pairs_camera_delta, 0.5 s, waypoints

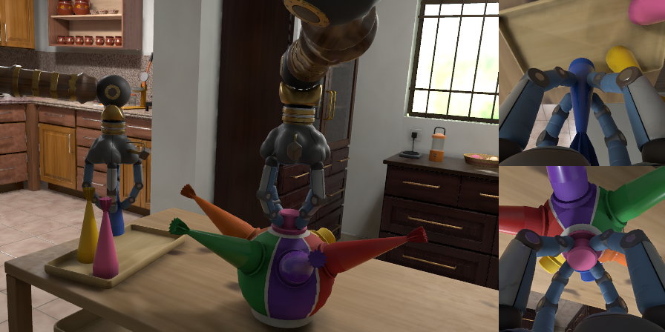R 79 96 877, -6 98 19, -61 -19 77, 37, tips 0 -29 178, 30 0 177, 0 28 178, -27 0 178. L -347 95 1158, -6 98 19, 21 20 -96, 30, tips 0 24 178, 24 0 179, 0 -26 178, -25 -1 178. Camera 466, 6 -98 -19

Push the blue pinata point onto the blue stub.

R: position x=+0 y=-15 z=-1 rotation rx=+1.8 ry=-25.6 rz=-5.3 grip=-14 thumb thumb_x=+0 thumb_y=+28 thumb_z=-17 index index_x=-36 index_y=+0 index_z=-23 middle middle_x=+0 middle_y=-41 middle_z=-28 ring ring_x=+38 ring_y=+0 ring_z=-26 | L: position x=+63 y=-44 z=-54 rotation rx=-7.9 ry=+2.3 rz=-14.2 grip=-15 thumb thumb_x=+0 thumb_y=-13 thumb_z=-7 index index_x=-20 index_y=+0 index_z=-11 middle middle_x=+0 middle_y=+17 middle_z=-9 ring ring_x=+19 ring_y=+0 ring_z=-10
